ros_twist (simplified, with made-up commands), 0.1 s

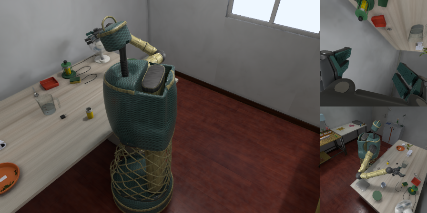R 606 -617 430, 87 35 -36, -36 93 4, 112. Base. Camera -416 1166 1350, 16 -74 -65, -98 -21 0

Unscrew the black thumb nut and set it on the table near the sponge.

twist: {linear: {x: 0.000, y: 0.004, z: 0.000}, angular: {x: 0.00, y: 0.00, z: 0.00}}
gripper: {position: 0.112}
cmd_vel: {linear: {x: 0.000, y: 0.000}, angular: {z: 0.00}}
